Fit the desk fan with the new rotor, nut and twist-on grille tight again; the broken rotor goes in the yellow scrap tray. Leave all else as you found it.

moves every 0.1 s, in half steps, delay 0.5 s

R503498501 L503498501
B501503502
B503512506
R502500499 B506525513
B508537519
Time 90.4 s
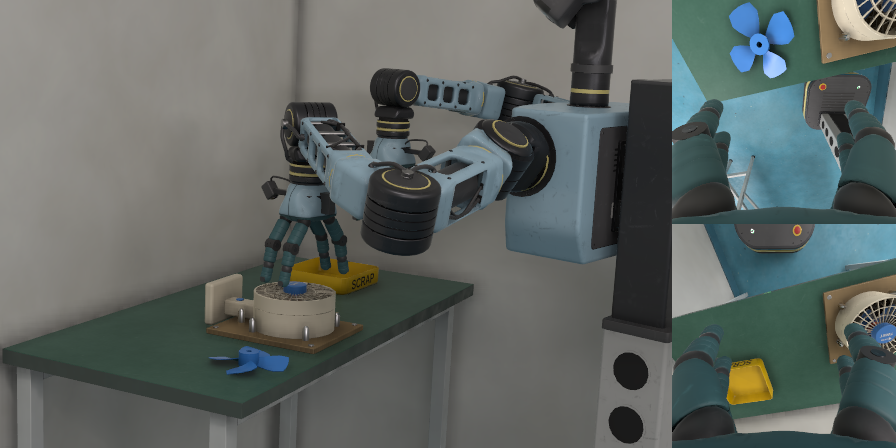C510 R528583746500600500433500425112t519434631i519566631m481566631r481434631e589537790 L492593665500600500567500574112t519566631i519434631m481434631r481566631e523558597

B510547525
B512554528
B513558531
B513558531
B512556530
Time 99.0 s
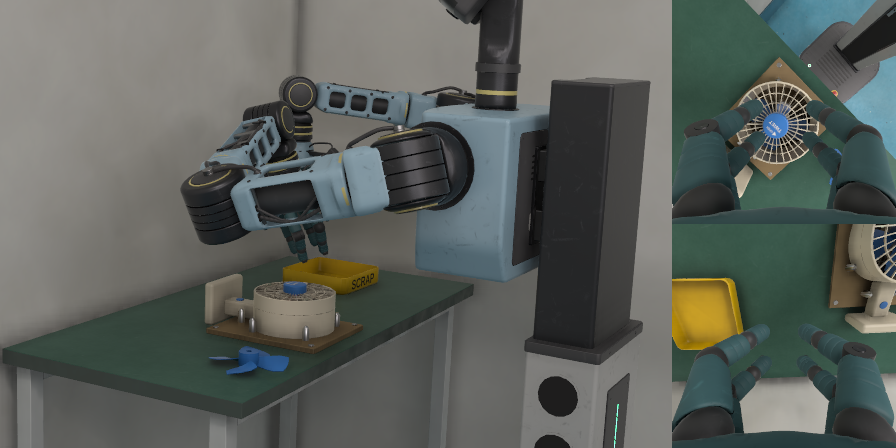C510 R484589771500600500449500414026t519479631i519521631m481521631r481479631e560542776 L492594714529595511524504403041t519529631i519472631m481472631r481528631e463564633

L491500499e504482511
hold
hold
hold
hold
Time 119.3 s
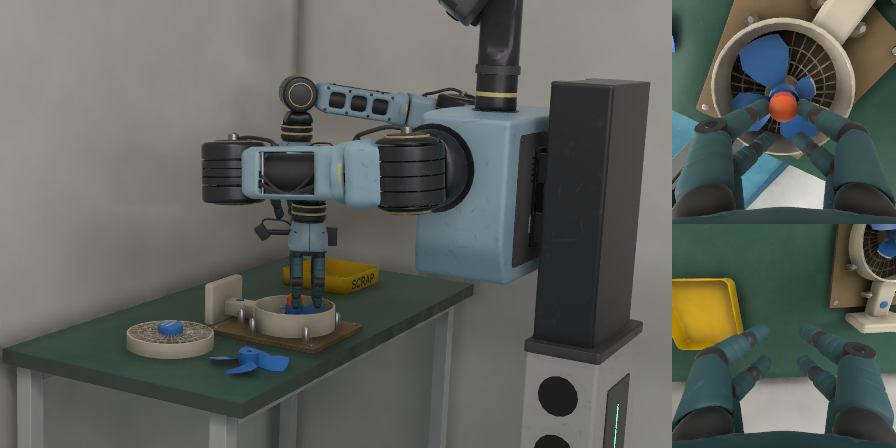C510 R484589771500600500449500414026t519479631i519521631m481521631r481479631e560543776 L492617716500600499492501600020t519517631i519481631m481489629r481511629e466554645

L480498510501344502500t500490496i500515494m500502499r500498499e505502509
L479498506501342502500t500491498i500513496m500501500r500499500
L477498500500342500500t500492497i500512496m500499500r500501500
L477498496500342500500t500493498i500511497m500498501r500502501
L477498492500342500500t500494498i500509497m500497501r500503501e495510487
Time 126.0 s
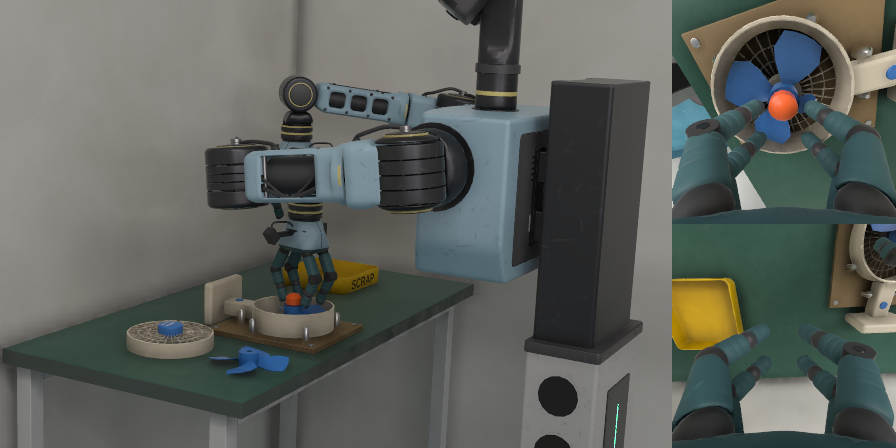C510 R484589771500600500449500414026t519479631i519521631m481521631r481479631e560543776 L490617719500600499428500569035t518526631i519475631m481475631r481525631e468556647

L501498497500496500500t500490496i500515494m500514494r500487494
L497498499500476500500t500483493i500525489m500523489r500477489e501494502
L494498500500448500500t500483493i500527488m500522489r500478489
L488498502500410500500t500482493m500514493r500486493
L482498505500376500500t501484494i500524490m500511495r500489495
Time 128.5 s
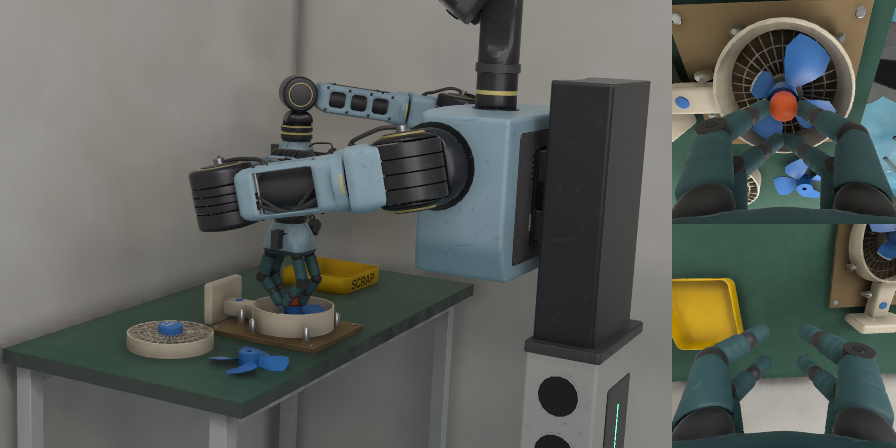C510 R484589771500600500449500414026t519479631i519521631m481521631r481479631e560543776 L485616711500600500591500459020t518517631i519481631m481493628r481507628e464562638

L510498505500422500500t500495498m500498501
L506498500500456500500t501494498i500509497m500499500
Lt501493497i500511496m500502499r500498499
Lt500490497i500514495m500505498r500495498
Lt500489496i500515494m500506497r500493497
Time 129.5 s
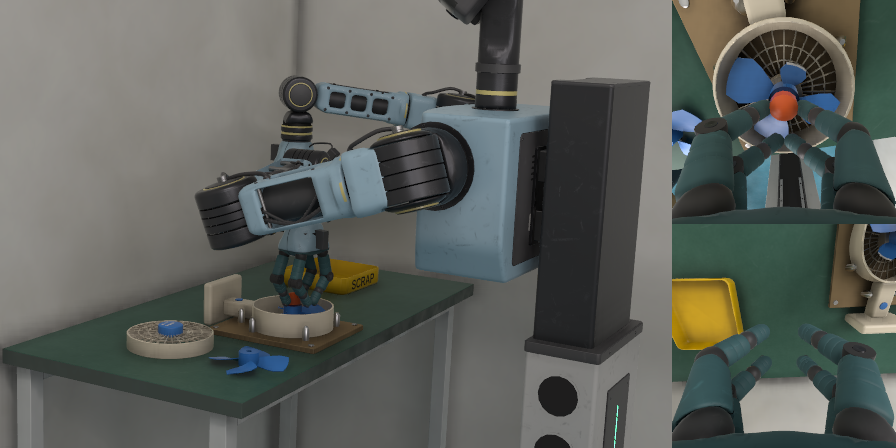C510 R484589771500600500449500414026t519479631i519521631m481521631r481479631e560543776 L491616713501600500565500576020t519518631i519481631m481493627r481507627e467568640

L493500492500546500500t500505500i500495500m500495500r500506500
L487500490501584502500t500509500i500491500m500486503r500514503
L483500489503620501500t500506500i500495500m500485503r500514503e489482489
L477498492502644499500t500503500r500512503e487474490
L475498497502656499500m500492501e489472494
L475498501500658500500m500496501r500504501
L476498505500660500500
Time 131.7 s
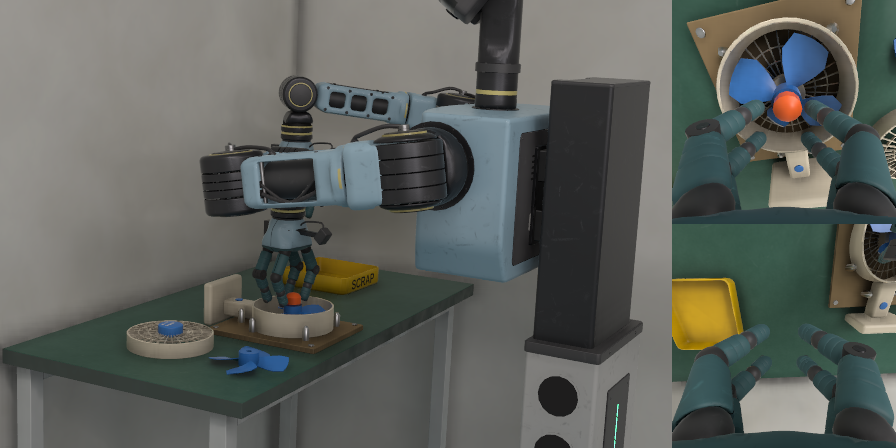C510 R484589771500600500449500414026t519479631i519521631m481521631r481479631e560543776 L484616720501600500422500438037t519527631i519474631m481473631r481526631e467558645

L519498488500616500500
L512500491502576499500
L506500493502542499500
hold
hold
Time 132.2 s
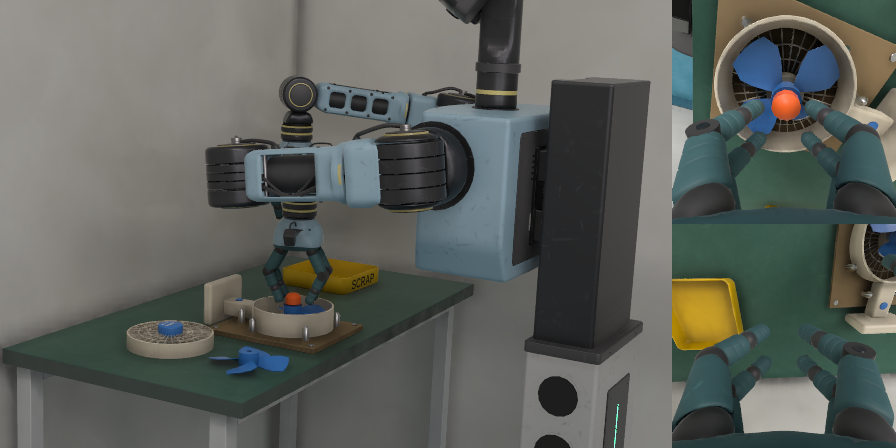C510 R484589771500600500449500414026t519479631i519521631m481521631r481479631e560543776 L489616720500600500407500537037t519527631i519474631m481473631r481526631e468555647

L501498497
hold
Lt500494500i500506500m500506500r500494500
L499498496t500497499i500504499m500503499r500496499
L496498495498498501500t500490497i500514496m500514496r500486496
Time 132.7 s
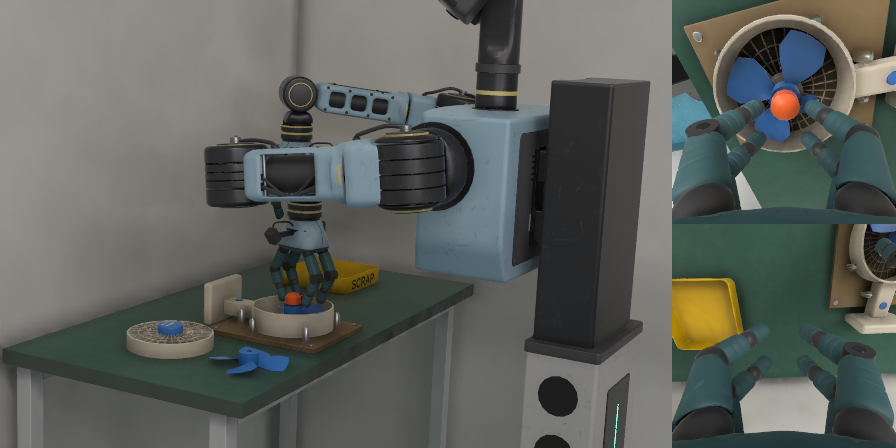C510 R484589771500600500449500414026t519479631i519521631m481521631r481479631e560543776 L490616720500600500425500566037t519527631i519474631m481473631r481526631e467555646

Lt500495500i500505500m500504500r500495500
Lm500502501
Lt500503501i500497501m500501502r500499502
L499500498500496500500t500497499i500505498m500504499r500496499
L497500499500478500500t500488496i500518494m500516494r500484494
L494498502500454500500t500480492i500529487m500526487r500474487
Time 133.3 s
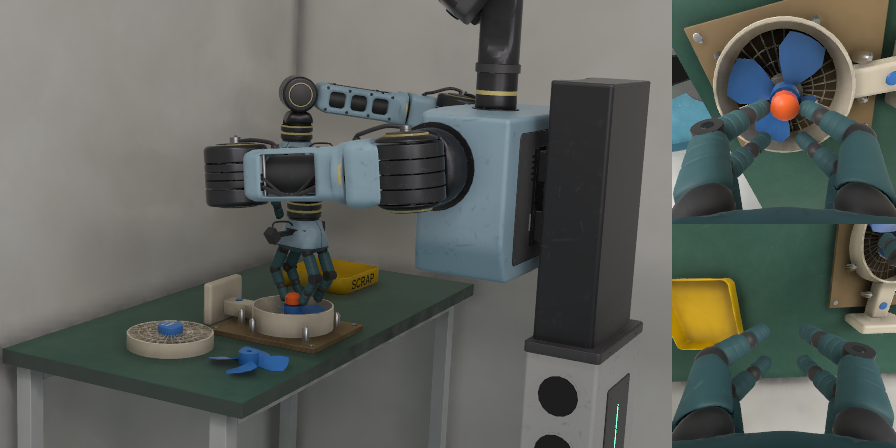C510 R484589771500600500449500414026t519479631i519521631m481521631r481479631e560543776 L490616719500600500424500565022t519520630i519481630m481483629r481517629e467555646

L488498502501418502500t500480491i500531485m500525487r500475486
L484498504501388502500t500480491m500517491r500483490e501500504
L479498502501368502500t500481492i500528486m500515492r500485491
L478496498500358500500t500482493i500527487m500513493r500486492
L476496494500356500500t500483493i500526488r500487493
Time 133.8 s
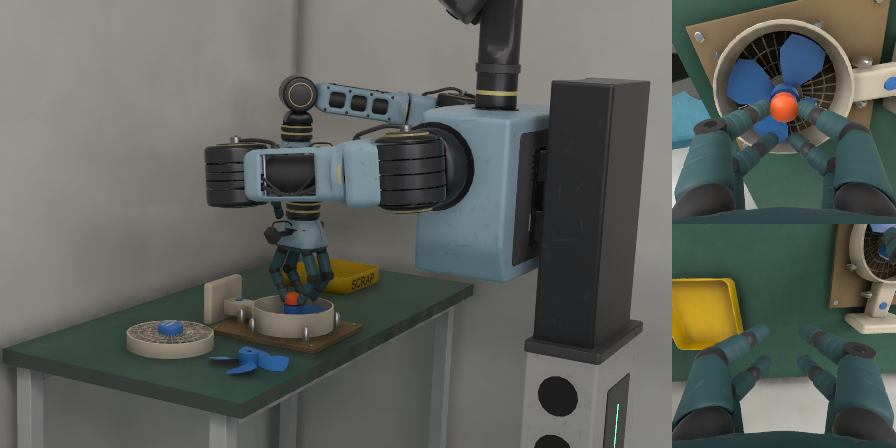C510 R484589771500600500449500414026t519479631i519521631m481521631r481479631e560543776 L489616719500600499419501558019t519518630i519482630m481494626r481505627e468556647

L479496489500354500500t500484494i500525489m500512494r500488494
L480496486501354502500m500511494e494506485
L483496483501354502500t500485495i500524490m500511495r500489495e493502488
L488498479499354503500m500510495
L491498476500354500500t500486495i500523490r500490495
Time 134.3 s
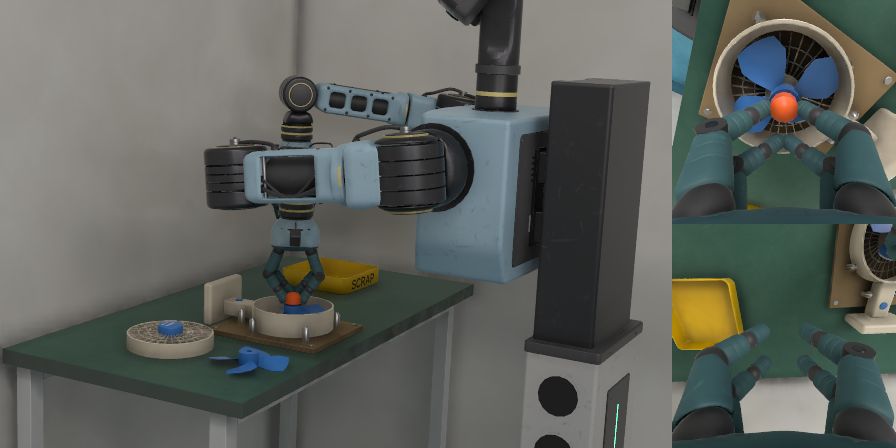C510 R484589771500600500449500414026t519479631i519521631m481521631r481479631e560543776 L486616720500600500402500480019t519517630i519482630m481494626r481505626e467556646

L494498474500354500500t500487495i500521491m500508496r500492496
L498498473500354500500t500488496i500519492m500506497r500494497
L503498475500354500500t500489496i500518493m500505498r500495497e493508481
L508498476500354500500i500517493m500504498
L511496479500354500500t500490497i500517494r500496498
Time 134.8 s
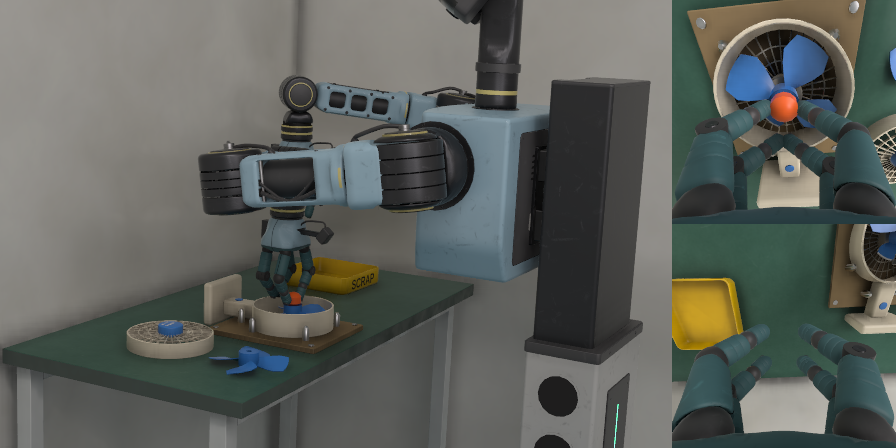C510 R484589771500600500449500414026t519479631i519521631m481521631r481479631e560543776 L482616717500600500461499408019t518518631i519482631m481494627r481505627e466558643

L515496479500356500500
L517496483500364500500
L518498486500374500500i500516494
L518498491500388500500t500490497m500503499r500497499e502510499
L517498493500400500500t500491497i500515494
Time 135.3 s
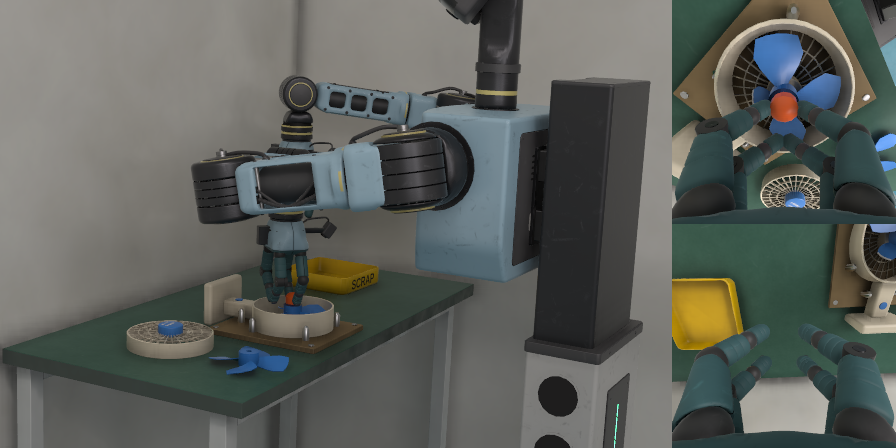C510 R484589771500600500449500414026t519479631i519521631m481521631r481479631e560543776 L483616713500600500554500416020t518518631i519482631m481493627r481506627e464560639

L516498496500408500500m500502499
L514496497500414500500i500514495r500498499
L513496499500418500500m500502499
L513494499500422500500t500492497
L511494500501432502500
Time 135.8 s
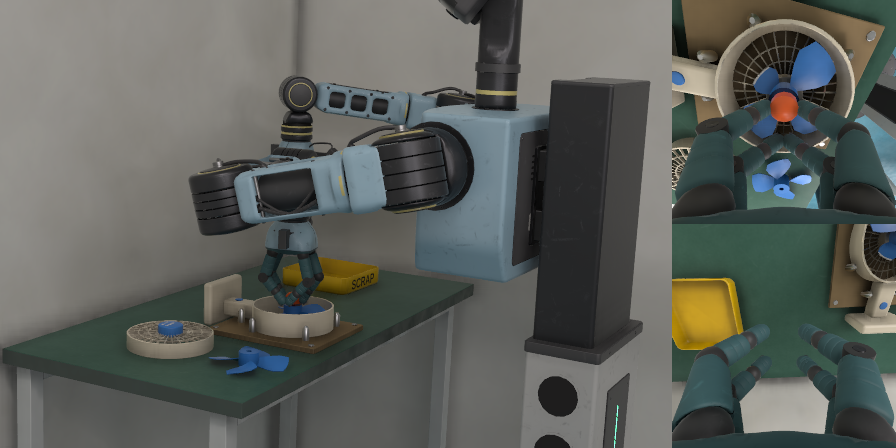C510 R484589771500600500449500414026t519479631i519521631m481521631r481479631e560543776 L486616711500600499597500477020t518518631i519482631m481493627r481506627e464563638

L511492500501442502500
L509490501501456502500t500491497i500515494m500503499r500497498
L506490500500468500500t500490497i500516494m500504498r500496498
Lt500489497i500517493m500505498r500495498
hold
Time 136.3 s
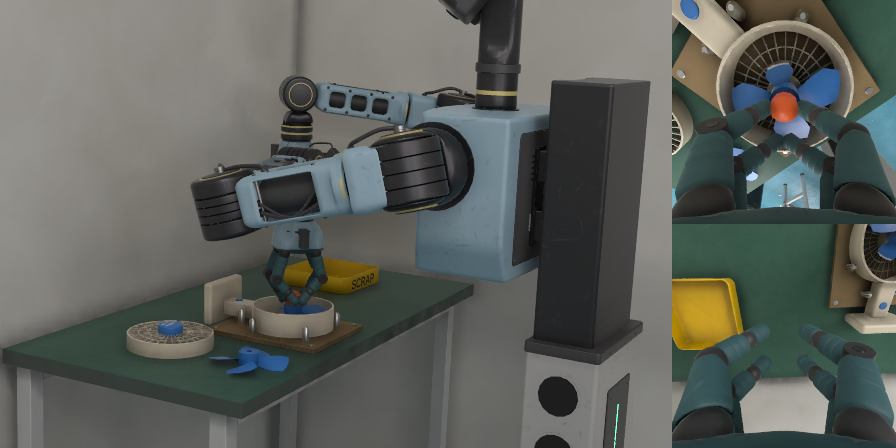C510 R484589771500600500449500414026t519479631i519521631m481521631r481479631e560543776 L488615711500600499593500537020t518518631i519482631m481493627r481506627e465565639

hold
Lt500490497i500516494m500503499r500496499
L501498497t500491497i500515495m500502499r500498499
Lt500492497i499513495m500501499r500499499
R502498493 L499494498t500493498i499512496m500499500r500501500
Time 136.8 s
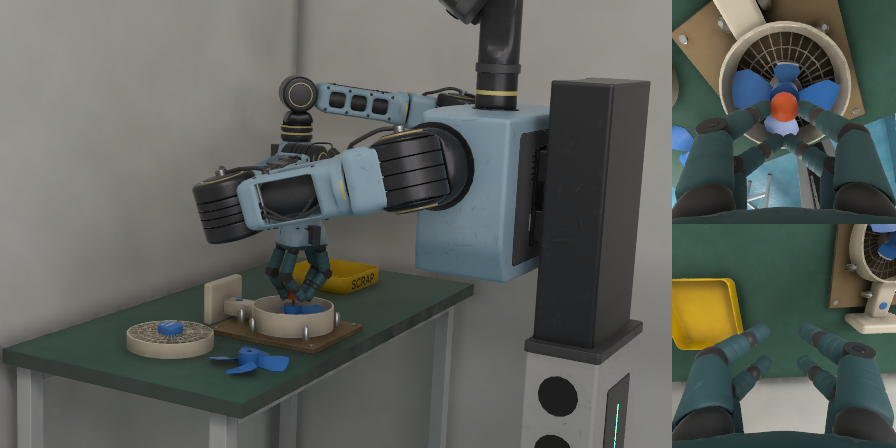C510 R484589771500600500449500414026t519479631i519521631m481521631r481479631e560543776 L489614712500600499583500556020t518518631i519482631m481493627r481506627e466566639

R503502473500502500500 L499476498i499511496e496484501
R505506447500506500500 L493454494i499513496m500501500r500499500e494476500
R506512410500510500500 L469436482t500492497i499514495m500502499r500498499e483464485
R508518381500514500500 L440428467i499514495
R509520362500516500500 L407442454
R507522353500518500500 L388460445t500491497i499514495m500502499r500497499
R509522351498518501500e458506480 L378480440t500490497i499516494m500504499r500496498
R509524351498518501500e449504473 L375490437i499517493m500505498r500495498
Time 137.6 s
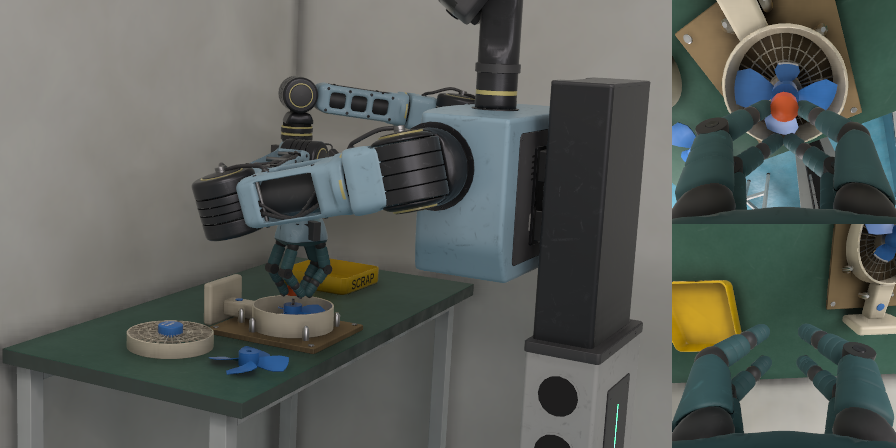C510 R485589767500600500448500415026t519479631i519521631m481521631r481479631e560543776 L489610712500600499583500556020t518518631i519482631m481492628r481507628e465563639

R510536355498518501500 L375496437i499517493
R511552363498518501500 L375498437i499516494
R509576385498518501500 L373498438i499516494m500503499r500497499
R508596411497514499500 L373498438e494486451
R504604445 L375500437t500491497i499515494e495482459
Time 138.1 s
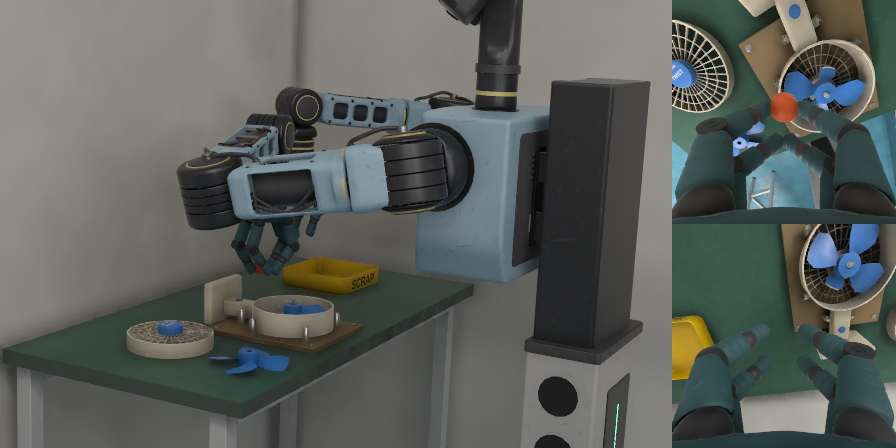C510 R486594741500600501439500421026t519479631i519521631m481521631r481479631e554544773 L470601703500600500583500556020t518518631i519482631m481493627r481506627e460558627

R504598471 L375500437i499514495m500502499r500498499
R504580488498502501500 L377500438i499514495
R505558496 L381498443i499514495
R504536499 L397498450
R502518499501500502500 L417498457
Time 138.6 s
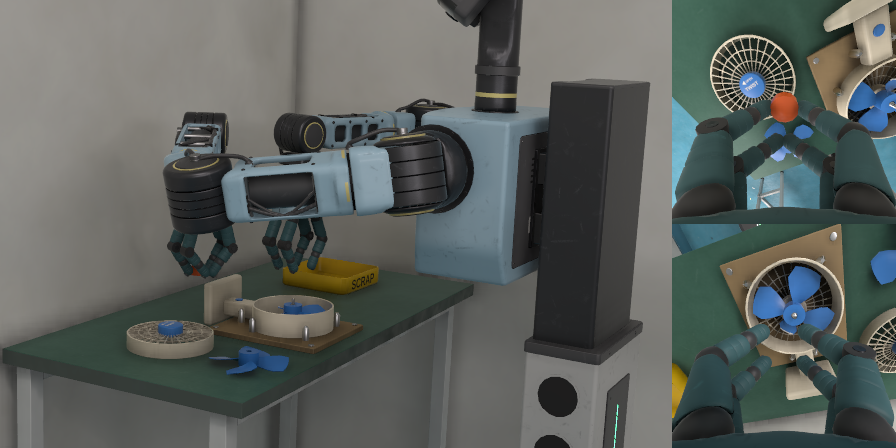C510 R487606718500600500430500429026t519479631i519521631m481521631r481479631e544550767 L446601691501600500583500556020t518518631i519482631m481493627r481506628e458557616

L446498472
hold
hold
L499498498
hold
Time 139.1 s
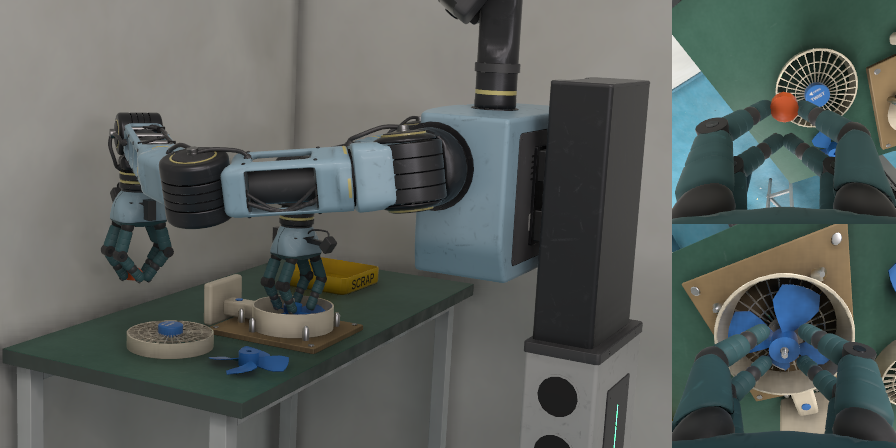C510 R487620716500600500429500429026t519479631i519521631m481521631r481479631e544555766 L422601680501600500583499556020t518518631i519482631m481493627r481506628e457555613

hold
hold
hold
L503498503
hold
hold
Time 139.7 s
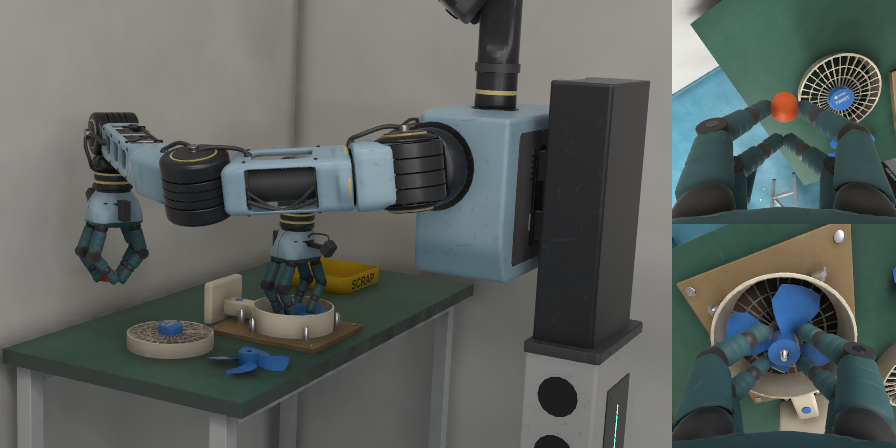C510 R487620716500600500429500429026t519479631i519521631m481521631r481479631e544555766 L417601677500600499583500556020t518518631i519482631m481493627r481506628e457554613

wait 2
R501500502t500505500i500495500m500496500r500505500
R499500503
Rt500506500i500495500m500495500r500505500
Rt500506500i500495500m500495500r500505500
Rt500506500i500495500m500495500r500505500 Li499514495
Rt500506500i500495500m500495500r500505500 Li499514495
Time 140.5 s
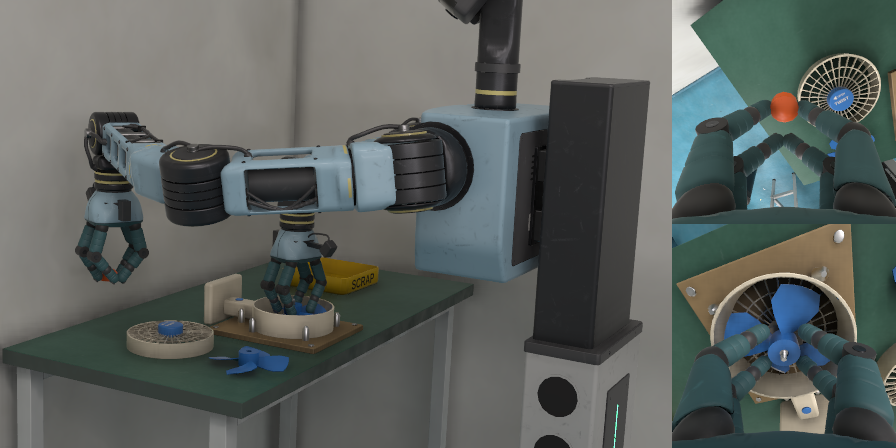C510 R487620716500600500429500429026t519479631i519521631m481521631r481479631e544555766 L417601678500600499583500556020t518518631i519482631m481493627r481506628e457554613

Rt500506500i500495500m500495500r500505500 Li499514495
R502496499t500500499i500500499m500495500r500500499 Li499514495
R502480499t500504498i500494497m500496498r500505498 Lt500492498i499514495
R503460501t500507497i500489495m500492496r500510496 Li499514495
R504436511t500510496i500485494m500488494r500515494 Li499514494
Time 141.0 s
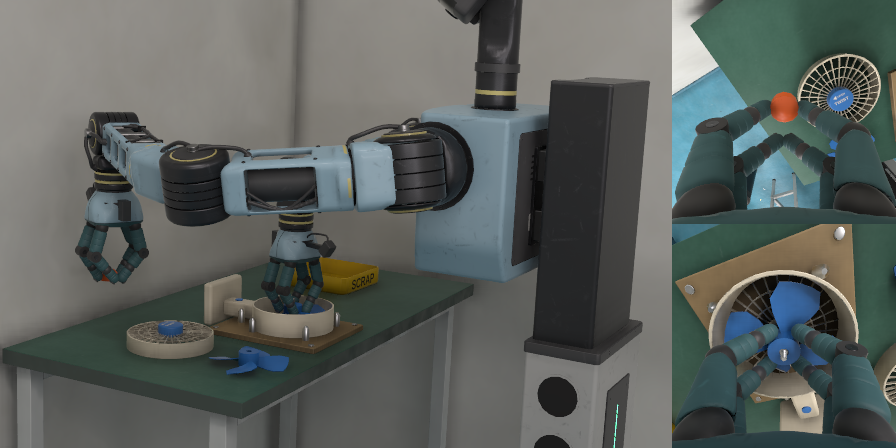C510 R487620716500600500429500429009t519488631i519514631m481514631r481486631e544555766 L417601678500600499583500556020t518518631i519482631m481493627r481506628e457554613

R506426528t500508497i500487495m500491496r500511496 Li499514495
R514438563t500506497i500490496m500493497r500506497 Li499513495m500501499r500499499
R519458600499504498500i500489496m500493497r500506498 Li499512496
R526478627499506498500t499507497i500487495m500491496r500507497e573486545 Lt500492498i499512496m500501500
R527490642500510500500t499508497e581490544 Li499512496
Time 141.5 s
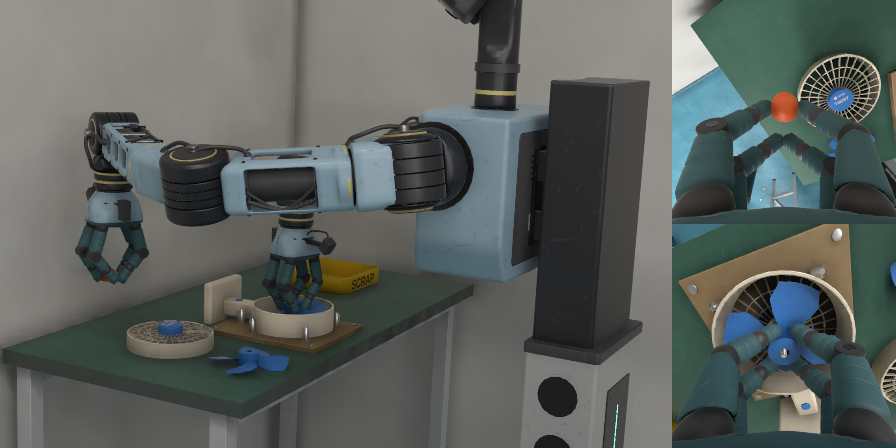C510 R487617716500600500429500429006t519491631i519513631m481511631r481489631e544554767 L417601678500600499583500556020t518518631i519482631m481493627r481506628e457554613

R529496646500510500500i500486495m500490496r500508497e582490539 Lt500492497i498513495
R529498646502512499500 Li498512496r500499500
R528500644502512499500m500491496 Lt500493498i498512496m500500499r500500501
R528500644502512499500i500486494 Li498512496r500499500
R528500644502512499500 Lt500492497i498513495m500502499r500498499
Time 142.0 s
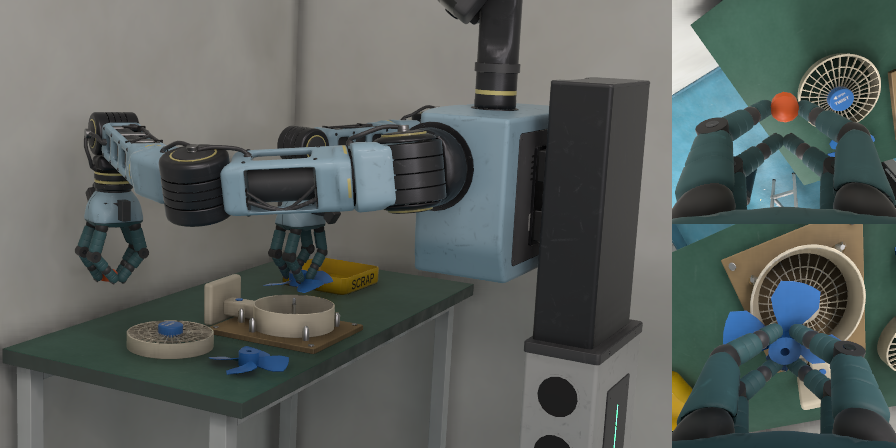C510 R489608728500600500428500430005t519491631i519513631m481510630r481491630e552550772 L417601678500600499583500556020t518519631i519482631m481492627r481507627e457554613

R529500646502510499500 Li498513495
R529500646502510499500e540494508 Li498514495
R529500646502510499500 Lt500490497i498516494m500504499r500496498
R528500644503512501500 Lt500489497i498517493m500505498r500495498
R528502644503512501500 Li498518493m500505498
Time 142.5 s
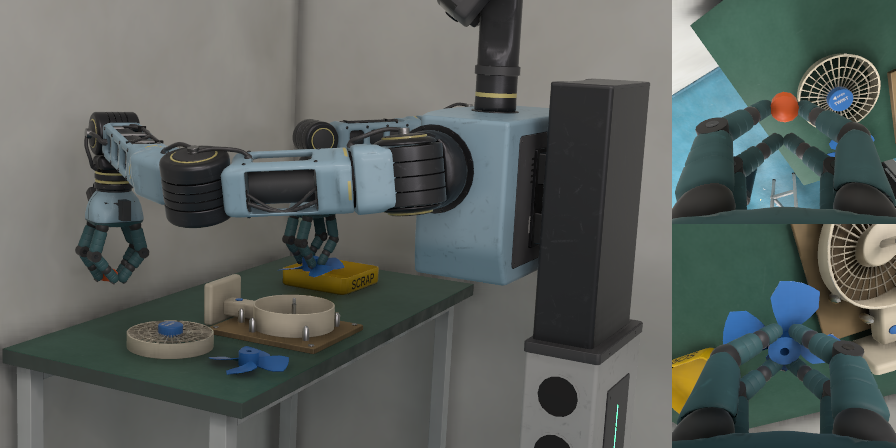C510 R494608759500600499423500436005t519491631i519512631m481509630r481491630e569549779 L417601678500600499583500556020t518519631i519482631m481492627r481507628e457555613

R526512640503512501500 Li498517493
R525524632502510499500 Lt500490497i498516494m500503499r500497499
R521540603502508499500 Lt500492497i498514494m500502499r500498499
R515550571502506499500 Li498513495m500501499r500499499
R508542538503504501500 Lt500493498i498512496m500499500r500500499
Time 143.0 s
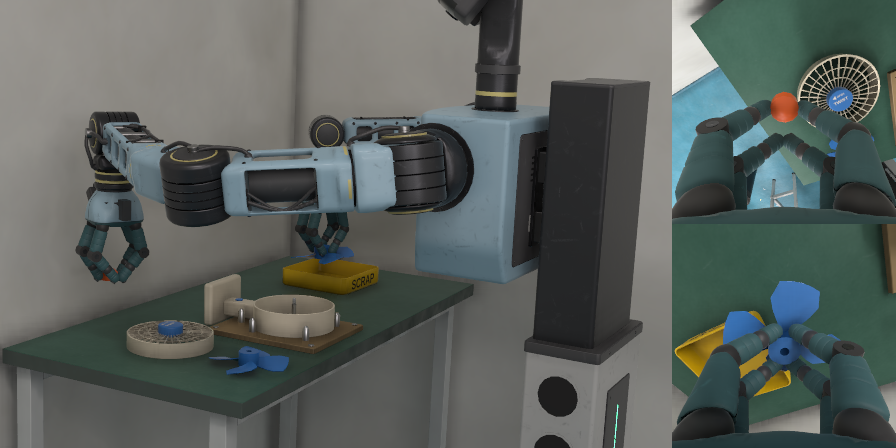C510 R499608785500600499419500441005t519491631i519512631m481509630r481491630e575549780 L417601678500600499583500556020t518518631i519482631m481493627r481506627e457554613

R503526514 Li498513496m500501500
Lt500491497i498515494m500503499r500497499
Lt500490496i498516493m500504498r500495498
Lt500490497i498516494
L502500499i498515494r500497499
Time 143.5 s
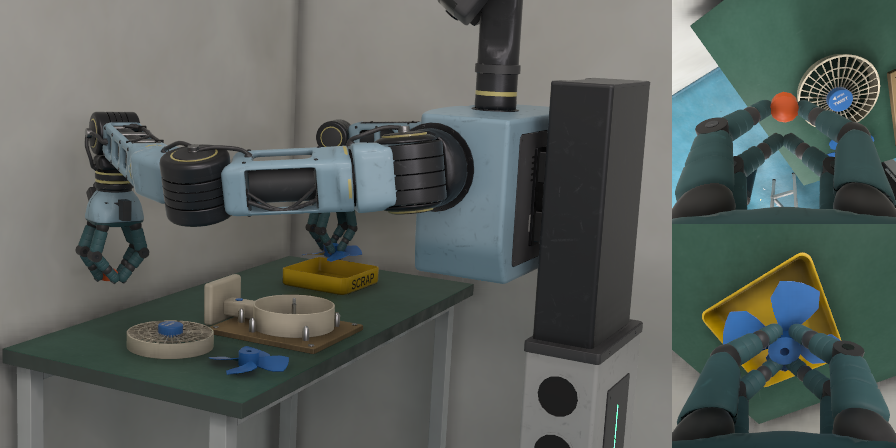C510 R503613808501600499415500447005t519491631i519512631m481509630r481491630e574551780 L417601678500600499583500556020t518518631i519482631m481493627r481506628e457554613

Li498517493m500504498r500496498
Li498517493
Li498516494
R500498496 Li498516494m500504499
Li498515494r500497499
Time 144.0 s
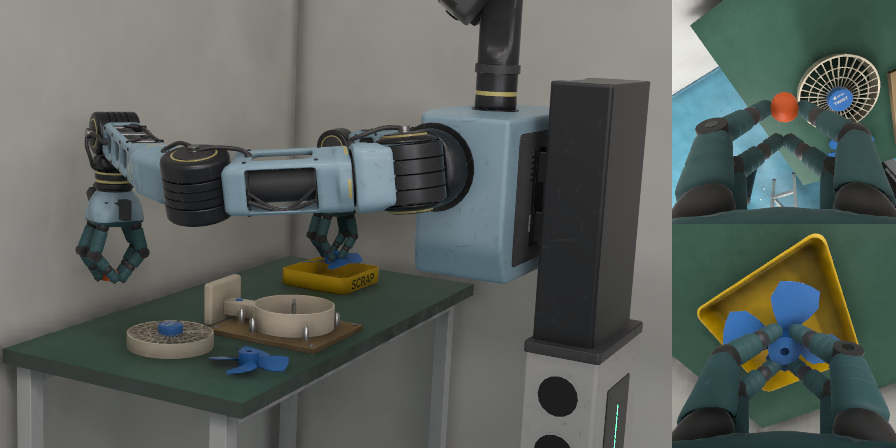C510 R504616811500600500415500448005t519491631i519512631m481509630r481491630e574552780 L417601678500600499583500556020t518518631i519483631m481493627r481506627e457554613

Li498515494m500503499
Li498515495
Lt500491497i498514495r500497499
Li498514495m500502499r500498499
Rt499508496i501485493m501492496r501507497 Li498514495
R501506497 Lt500492497i498513495m500501499
R501522497 Li498513495
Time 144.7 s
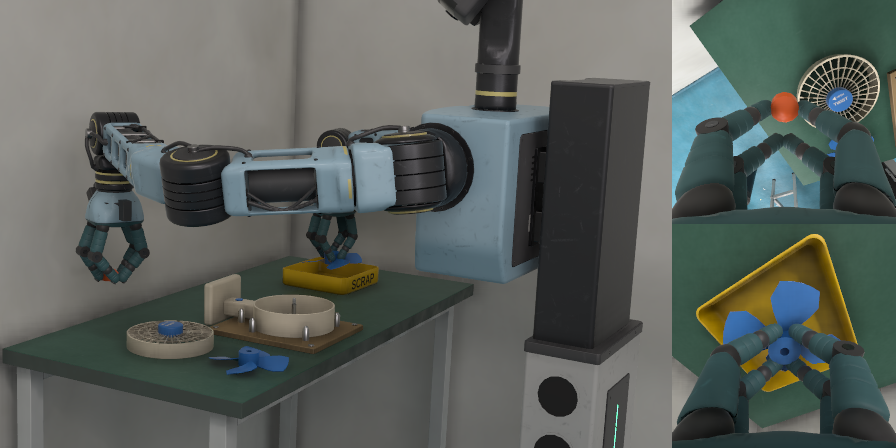C510 R503616810500600500415500448005t519491631i519512631m481509630r481491630e574552780 L417601678500600499583500556020t518518631i519483631m481493627r481506627e457555613

R501538497 Li498514495
R502548499 Lt500490497i498516494m500504498r500496498
R502548499e483514496 Lt500489496i498518492m500506497r500494497
R501540497e488510496 Lt500488496i498519492m500507497
R501528497 Li498519492r500494497
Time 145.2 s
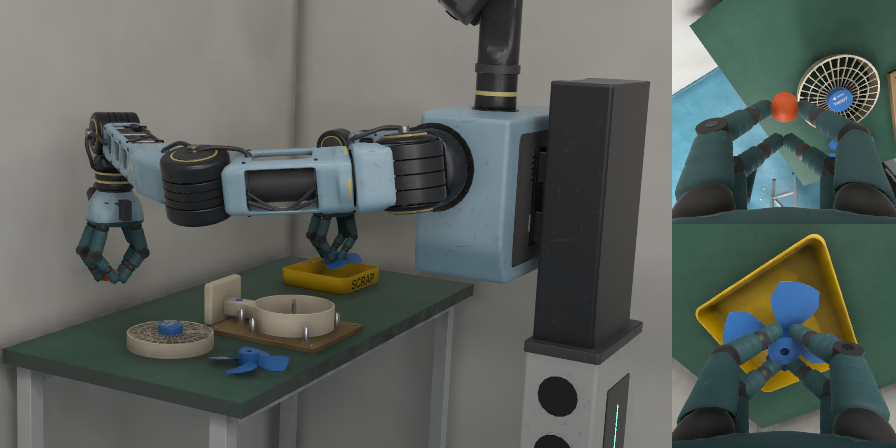C510 R503617810500600500415500448005t519491631i519512631m481509630r481491630e574553780 L417601678500600499583500556020t518518631i519482631m481493627r481506627e457555613

R501516497 Li498519492
Li498519492
Li498519492
Li498518492
Li498518492
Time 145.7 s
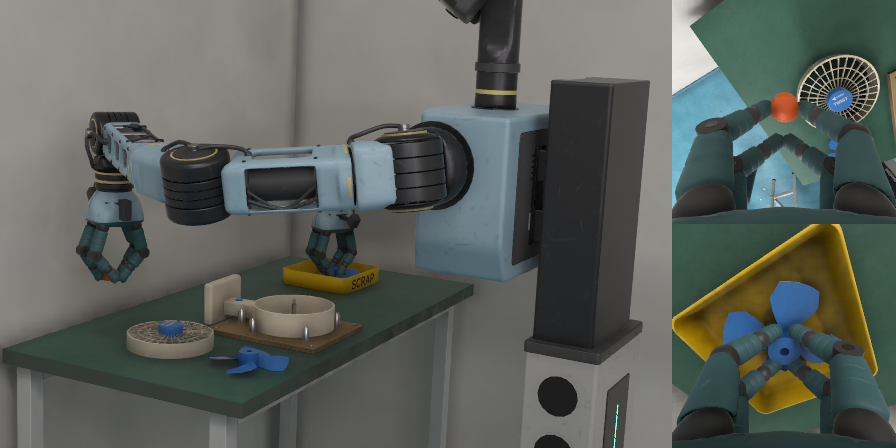C510 R503626810500600500415500448005t519491631i519512631m481509630r481491630e572555779 L417601678500600499583500556019t518518631i519483631m481493627r481506627e457554613

Li498518492
Rt500505498i501493497m500496499r501503499 Li498518493
Rt500501500i500501500m500501500r500499500 Li498518492
R501502497499502498500t500498500i500502500m500502500r500498500 Li498518492
Rt500496500i500504500m500504500r500496500 Li498518493
Rt500489499i500509500m500511500r500490500 Li498518492
R504500499t499488500i500510500m500513501r500488501 Li498518492
Rt499490500i500505500m500508501r500488501 Li498518492
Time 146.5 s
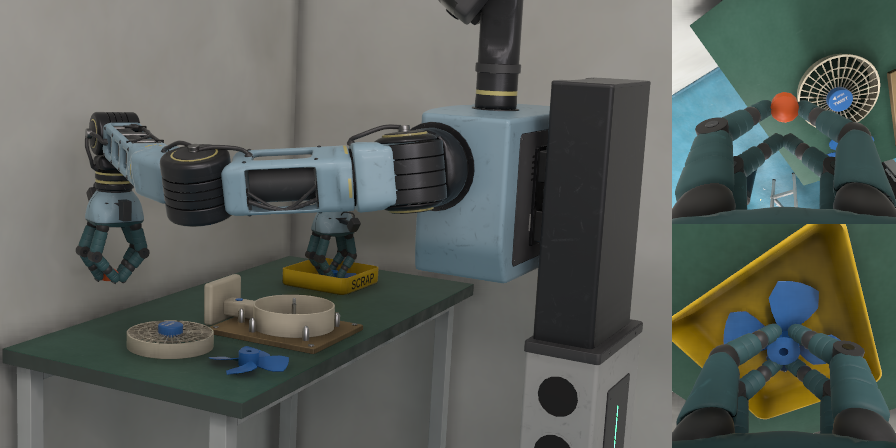C510 R503627810500600500415500448005t519490631i519512631m481509630r481491630e572556779 L417601678500600499583500556019t518518631i519483630m481493627r481506627e457554613

Rt500497500r500495501 L503498497i498518492
Rt500501500r500499500 Li498518492
Rr500502500 Li498518492
R501494497t500502500 Li497518492
R501472497r500501500 Li497518492
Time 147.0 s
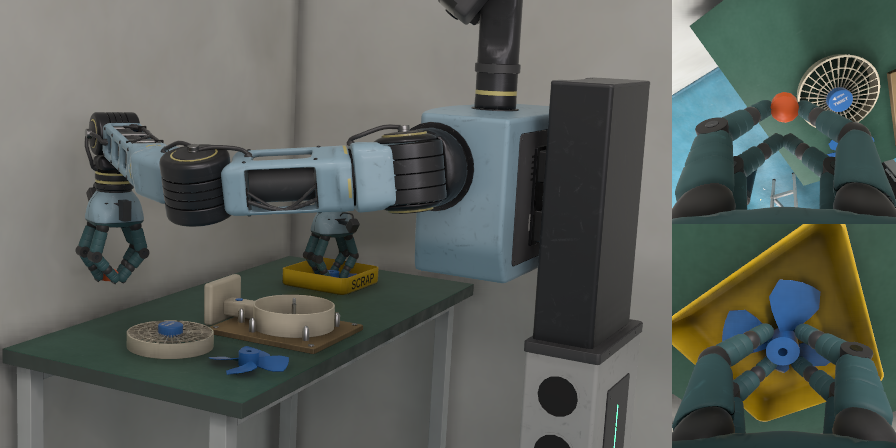C510 R503627810500600499414500448023t519480631i519520631m481518630r481483630e572556779 L417601678500600499583500556019t518518631i519483630m481493627r481506627e457554613

R500446494 Li497518492
R494426468 Li497518492
R487422434501502502500 Li497518492
R477438395500506500500 Li497518492
R473460369500510500500e503486501 Li497518492
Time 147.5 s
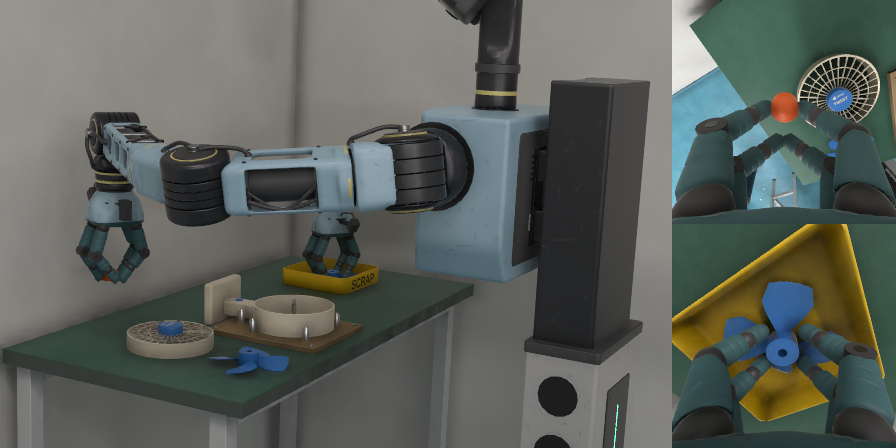C510 R503626810501600499414500448027t519479631i519522631m481521631r481479631e572555779 L417601678500600499583500556019t518518631i519483630m481493627r481506627e457554613

R469480353500512500500e487490499 Li497518492
R469492347500512500500 Li497518492
R468498345498514501500 Li497518492
R467498343497514499500 Li497518492
R467500343497514499500 Li497518492
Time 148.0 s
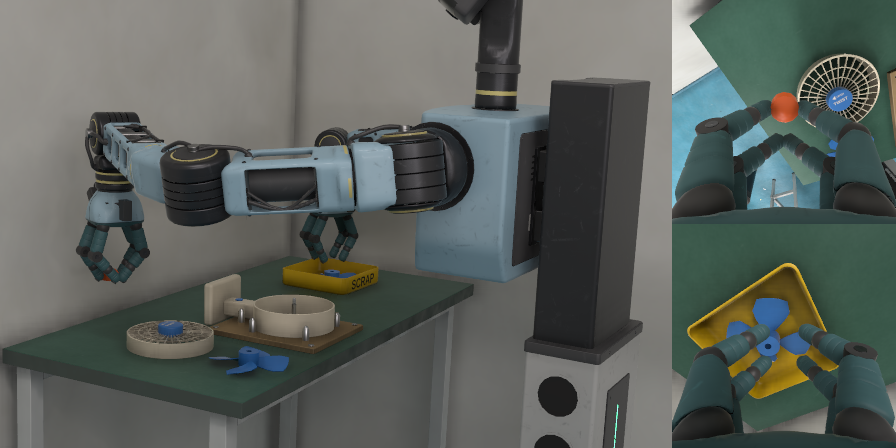C510 R500614798500600500413500450026t519479631i519522631m481521631r481479631e575551780 L417601678500600499583500556019t518518631i519483630m481493627r481506627e457554613

R467500343497514499500e435502482 Li497518492
R469500343498514501500 Li497518492
R470498344498514501500 Li497518492
R470498344498514501500 Li497518492
R468498345498512501500 Li497518492
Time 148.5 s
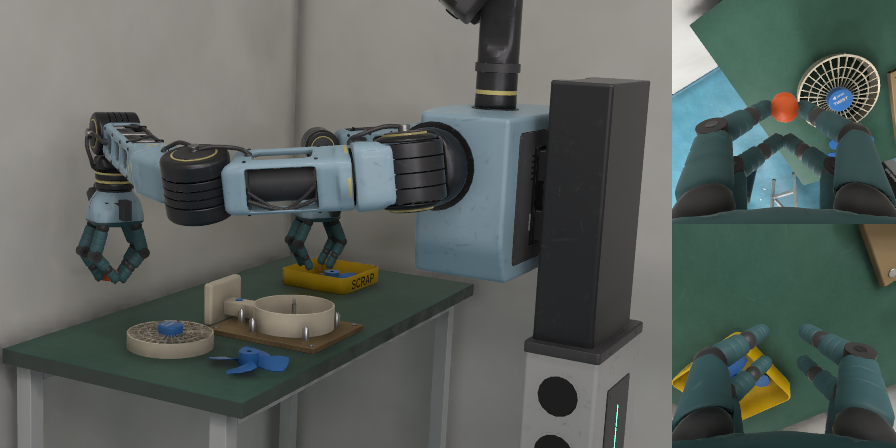C510 R494613769500600501409500458026t519479631i519522631m481521631r481479631e570551779 L417601678500600499583500556019t518518631i519483630m481493627r481506627e457554613

R468500345498512501500 Li497518492
R469500347498512501500e406504440 Li497518492
R469500347498514501500 Li497518492
R469498347498514501500 Li497518492
R469498347498514501500 Li497518492
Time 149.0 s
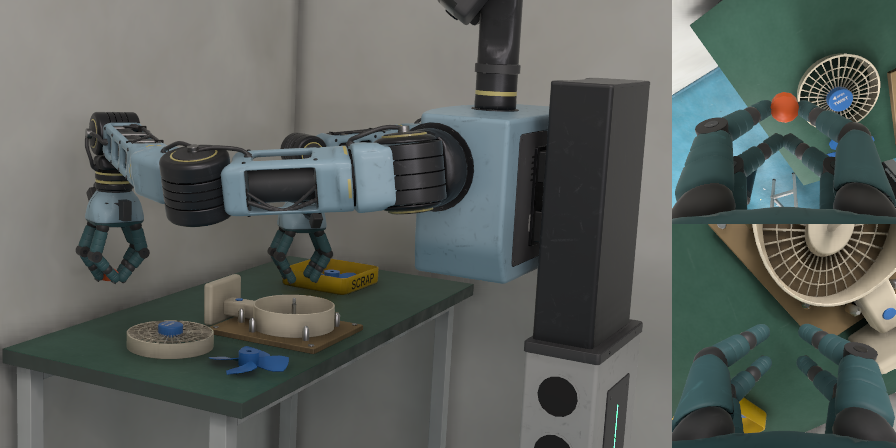C510 R488613742500600500406501466026t519479631i519522631m481521631r481479631e559552776 L417601678500600499583500556019t518518631i519483630m481493627r481506627e457554613

R469498347498514501500 Li497518492
R469498347500514500500 Li497518492
R469500347501514502500e426502387 Li497518492
R469502349499514503500 Li497518492
R471506354499512503500 Li497518492
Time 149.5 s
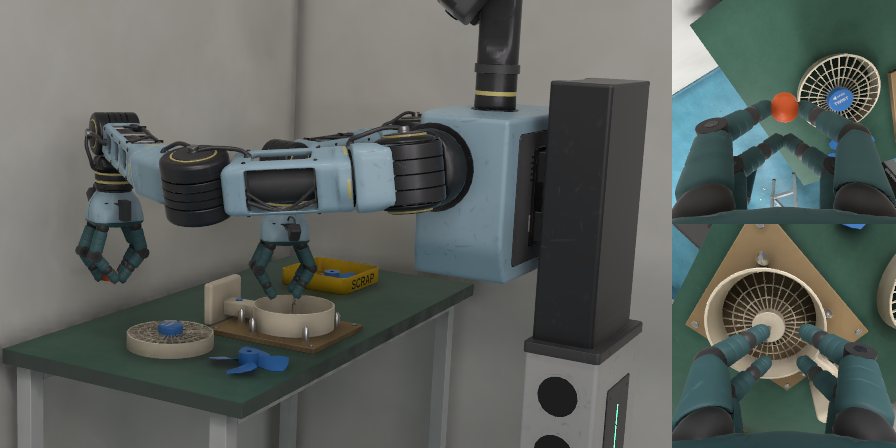C510 R481613710501600500403501476026t519479631i519522631m481521631r481479631e537553761 L417601678500600499583500556019t518518631i519483630m481493627r481506627e457554613

R476516376499510503500 Li497518492
R481524402 Li497518492
R489522440499504503500 Li497518492
Li497518493
Li497518493
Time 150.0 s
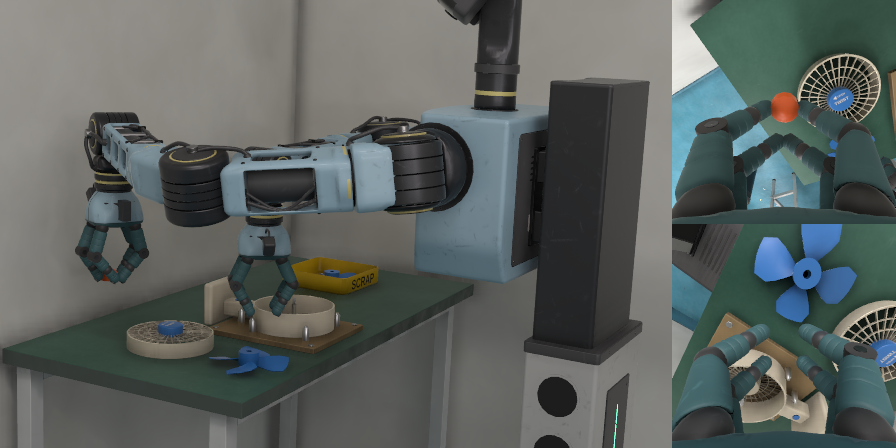C510 R474613681501600501401501485026t519479631i519522631m481521631r481479631e523554739 L417601678500600499583500556019t518518631i519483630m481493627r481506627e457554613

Li497518492
Li497518492
R502498499 Li497518492
R502500499 Li497518492
R503514503 Li497518493
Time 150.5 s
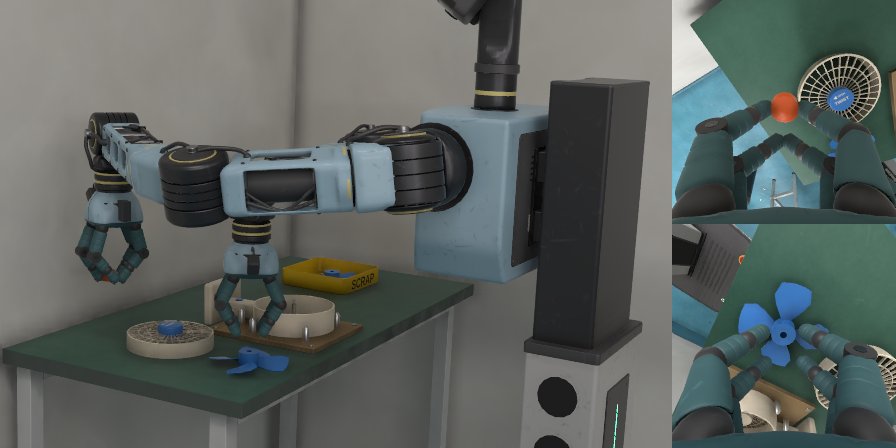C510 R471617668500600501401500488026t519479631i519522631m481521631r481479631e519556727 L417601678500600499583500556019t518518631i519483630m481493627r481506627e457554613

R504530509 Li497518493
R504544509 Li497518492
R503550507 Li497518492
R503546503 Li497518492
R503536501 Li497518493
R504522500 Li497518493
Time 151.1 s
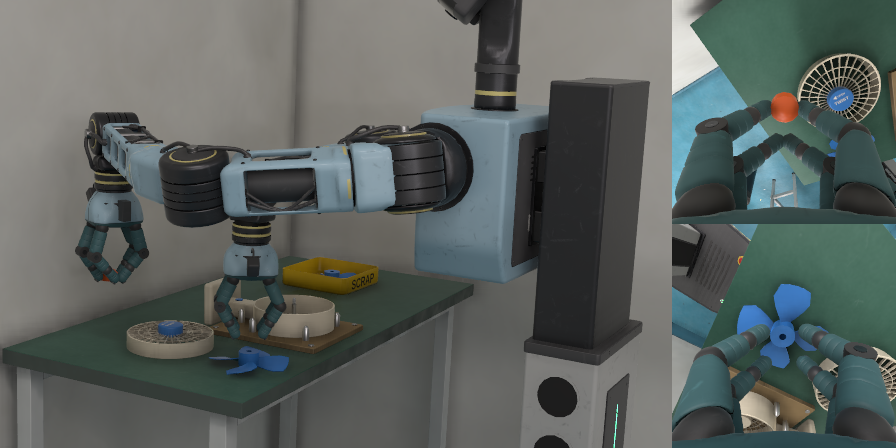C510 R471618668500600500401500488026t519479631i519522631m481521631r481479631e519557727 L417601678500600499583500556019t518518631i519483630m481493627r481506627e457554613

R503512501 Li497518492
Li497518492
Li497518492
Li497518493
Li497518493
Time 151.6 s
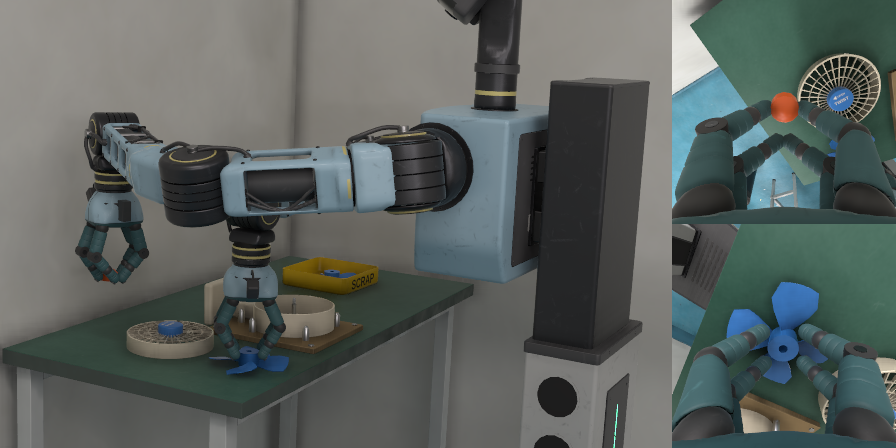C510 R471626669500600500401500488026t519479631i519522631m481521631r481479631e520561727 L417601678500600499583500556019t518518631i519483630m481493627r481506627e457554613

Rt500504500i500496500m500496500r500504500 Li497518493
R503500501497500499500 Li497518492
Rt500504500i500496500r500505500 Li497518492
Rt500504500i500496500m500496500r500505500 Lt501488496i496518492
Rt500504500i500496500m500496500r500504500 Li496518493
Rt500504500i500496500m500496500r500505500 Li496518493
Rt500504500i500496500m500496500r500505500 Lt500488496i496518492
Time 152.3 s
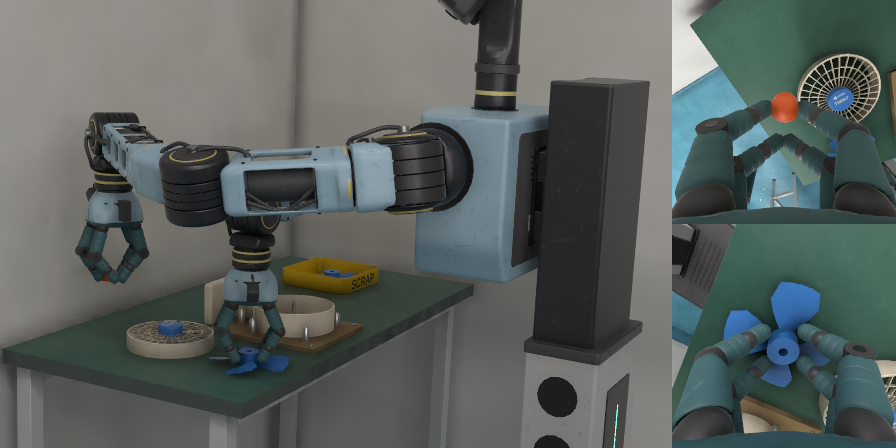C510 R471627669500600500401500488023t519481631i519520631m481520631r481481631e520562727 L417601678500600499583500556019t518518631i519483630m481493627r481506627e457554613

Rt500504500i500496500m500496500r500505500 Li497518492
R503494501t500504500i500501500m500496500r500499500 Li497518492
R503472501t500501500i500498499m500498499r500503499e496480501 Li497518493
R503444503t500503498i500492496m500494497r500509496 Li497518493
R508410516t500506497i500486494m500489495r500514494 Li497518493
